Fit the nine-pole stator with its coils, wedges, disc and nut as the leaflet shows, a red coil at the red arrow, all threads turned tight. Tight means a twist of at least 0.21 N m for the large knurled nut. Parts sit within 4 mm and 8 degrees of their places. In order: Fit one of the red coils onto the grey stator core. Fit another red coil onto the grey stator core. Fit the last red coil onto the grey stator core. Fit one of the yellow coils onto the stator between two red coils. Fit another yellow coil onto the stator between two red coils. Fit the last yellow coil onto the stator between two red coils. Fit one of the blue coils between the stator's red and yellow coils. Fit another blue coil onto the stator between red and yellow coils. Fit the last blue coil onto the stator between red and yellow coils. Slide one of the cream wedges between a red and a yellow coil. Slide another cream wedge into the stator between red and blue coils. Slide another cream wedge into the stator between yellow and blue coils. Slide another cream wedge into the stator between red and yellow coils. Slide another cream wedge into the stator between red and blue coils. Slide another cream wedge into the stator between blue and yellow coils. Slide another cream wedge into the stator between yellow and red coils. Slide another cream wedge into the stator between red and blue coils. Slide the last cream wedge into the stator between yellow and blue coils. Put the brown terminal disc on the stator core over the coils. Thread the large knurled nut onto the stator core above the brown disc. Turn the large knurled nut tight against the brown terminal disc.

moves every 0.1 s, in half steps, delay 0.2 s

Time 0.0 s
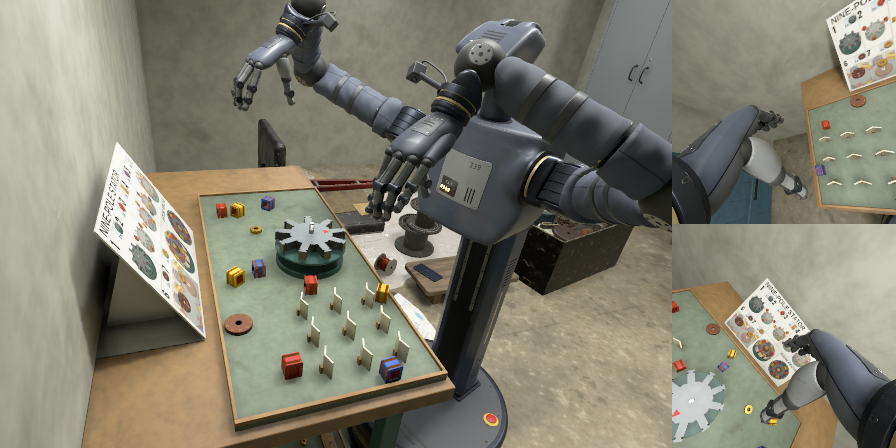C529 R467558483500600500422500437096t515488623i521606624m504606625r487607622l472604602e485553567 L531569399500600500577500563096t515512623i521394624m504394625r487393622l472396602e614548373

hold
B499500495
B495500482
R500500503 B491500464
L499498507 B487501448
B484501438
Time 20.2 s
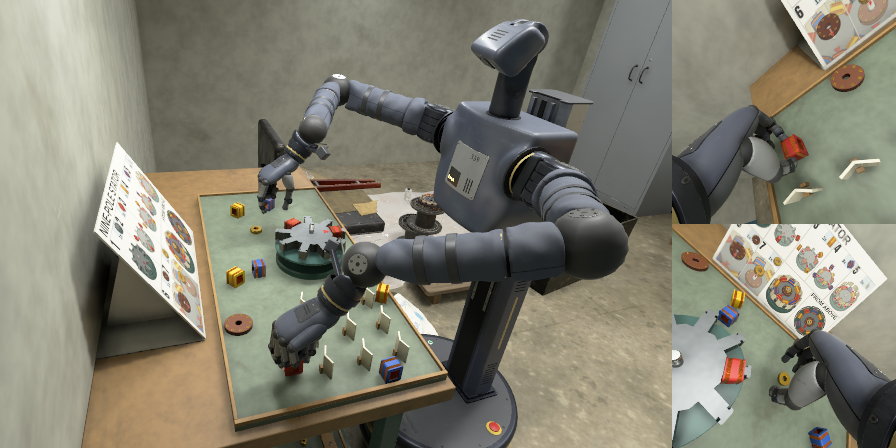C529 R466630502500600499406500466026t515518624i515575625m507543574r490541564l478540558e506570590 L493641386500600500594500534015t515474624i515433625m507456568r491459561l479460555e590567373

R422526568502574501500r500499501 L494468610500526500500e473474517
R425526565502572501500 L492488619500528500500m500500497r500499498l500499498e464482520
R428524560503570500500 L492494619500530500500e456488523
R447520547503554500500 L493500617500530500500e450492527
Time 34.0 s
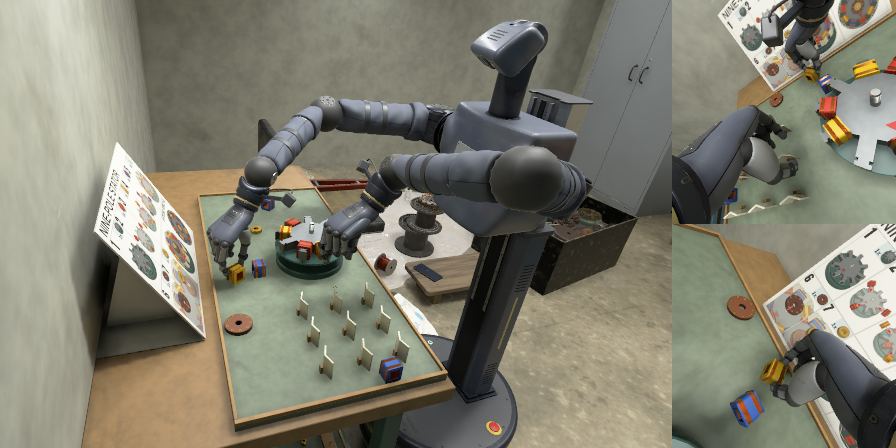C529 R454640450501600500440500420015t515525624i515567625m506544569r490540561l479540554e498573543 L514628438498600500589502545022t514479624i515426626m506457574r490460565l478460558e581554381

R568400565500550500500 L555518387498504499500e635550447
R578422575501558498500t502520494m500500497l500501498 L553524386500504500500e641572459
R583450579501562498500m500501497r499501498 L553530383498504499500l500501501
R584476578503564500500 L550532386498504499500
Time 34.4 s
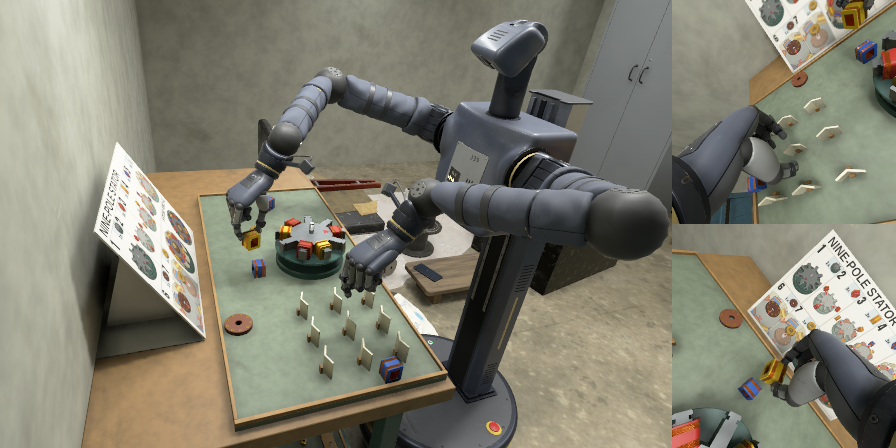C529 R465619461500600499419499441015t515525624i515567625m506544565r490541558l479540552e502552555 L525631414499600500591501542023t515480624i515426626m506457574r490460566l479460559e610565369

R581492578503562500500e524450514 L547530397
R581500578503562497500r500502499l500501500e522456508 L537524422498502499500
R583502579503564497500e520464501 L523514452
R583502579503564497500e518468497 L510506478
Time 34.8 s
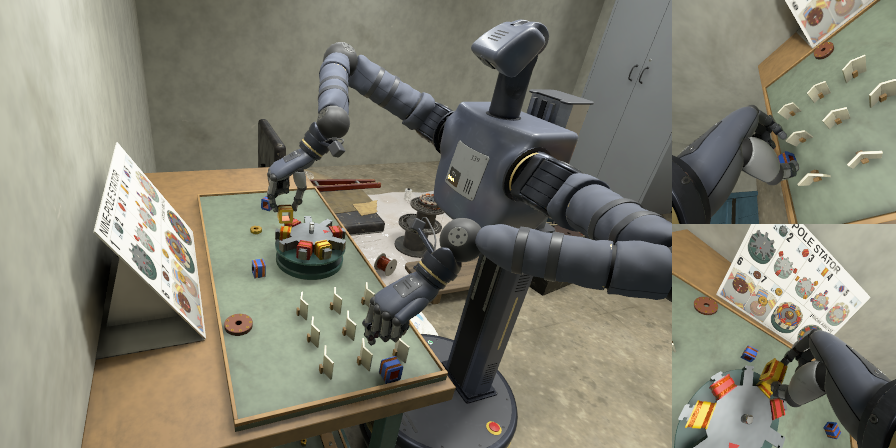C529 R483614477499600499401499483015t515525624i515567625m507545563r490542556l478541551e507541560 L536637390500600500592500540023t515480624i515426626m506457574r490460566l478461560e634577368

R581504578501562498500
R578514573503558500500 L500500500500500500500
R570532566504552498500
R549558544503536497500
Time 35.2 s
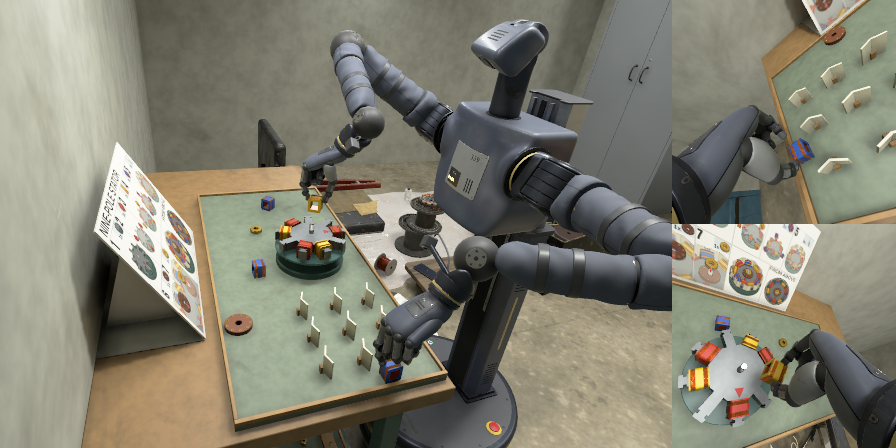C529 R501615494499600498404500529015t515525624i515567625m507545563r490543556l478542551e511535559 L538639386500600500592500539023t515480624i515426626m506457574r490460566l478461560e637578369

R527576524503520497500e482530465
R511570512503510497500e484530466
R505546504
R503522500 L500498500
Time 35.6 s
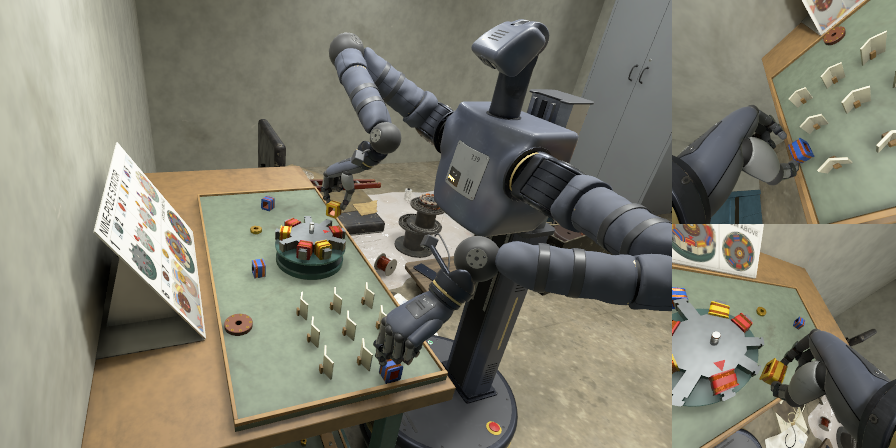C529 R510628502500600500414500550015t515525624i515567625m507545563r490543556l478542551e508540553 L538639386500600500592500539023t515480624i515426626m506457574r490460566l478461560e637578369

hold
hold
hold
hold
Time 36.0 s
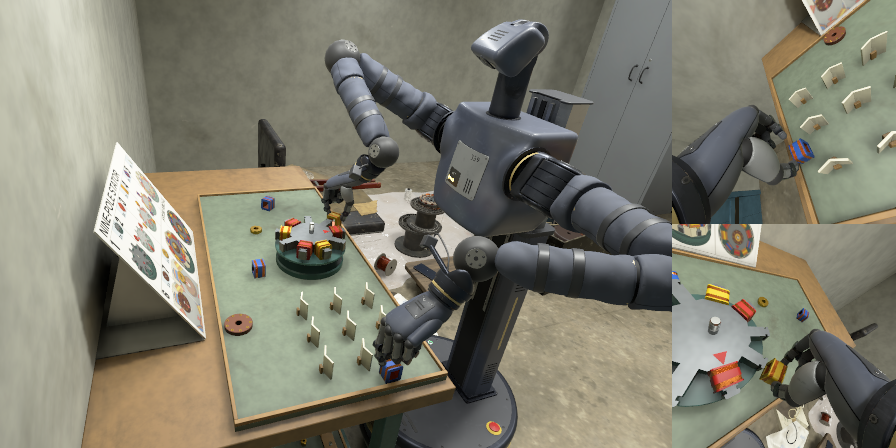C529 R510632502500600500414500551015t515526624i515567625m507545563r490543556l478542551e507542552 L538638386500600500592500539023t515480624i515426626m506457574r490460566l478461560e637578369

hold
L499498502
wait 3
R497500497497498503500 L501508498t500502500i500499500
R494502495495498503500 L503518500
R493502492 L503524500
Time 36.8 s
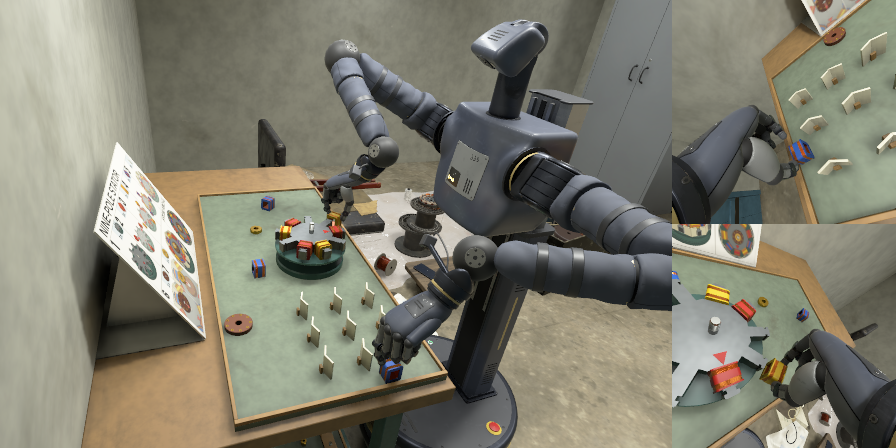C529 R510632502500600500414500551015t515525624i515567625m507545563r490543556l478542551e507542552 L538638386500600500592500539023t515480624i515426626m506457574r490460566l478461560e636578369

R493500487499500502500 L501526498
R491498480 L500522500
R488498477 L500514500
R486500476 L500506500
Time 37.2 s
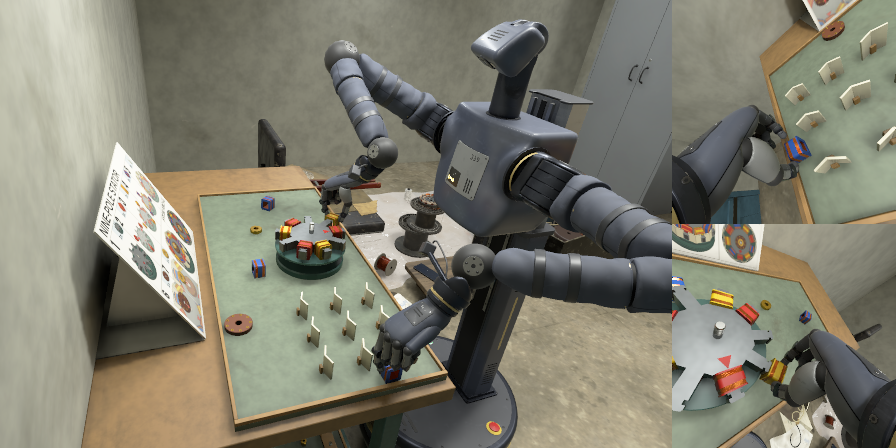C529 R508632500498600498413500550015t515525624i515567625m507545563r490543556l478542551e507542550 L538644386500600500592500539026t515482624i515425626m506457574r490460566l478461560e636579369

R484500475
R488500477
R491500482
R495498491
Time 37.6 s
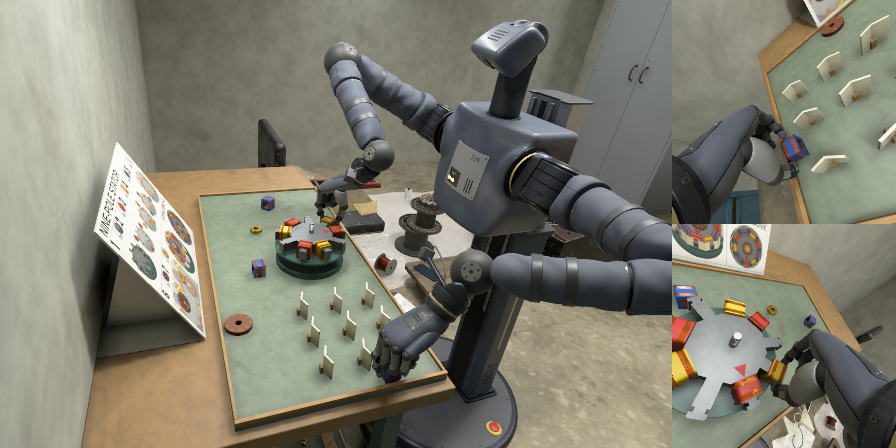C529 R505632494498600498413500550015t515526624i515567625m507545563r490543556l478542551e506543547 L538645386500600500592500539026t515482624i515425626m506457574r490460566l478461560e635579369

hold
hold
R500500500
Rt502515496i503484495 Lt500495500i500506500
Rt501505499i501495499 L500502500
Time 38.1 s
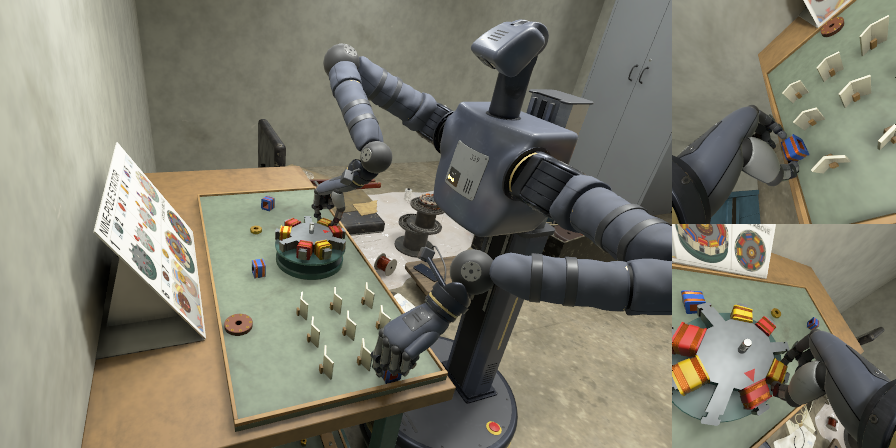C529 R504632493498600498413500550015t515526624i515567625m507545563r490543556l478542551e506544546 L538645386500600500592500539026t515482624i515425626m506457574r490460566l478461560e635579369

R498500499t500499500i500501500 Lt500495500i500507500
Rt500498500i500502500 Lt500496500i500507500
R498498499t500497500i500503500 Lt500496500i500507500
R500488500t500497500i500504500 Lt500498500i500505499
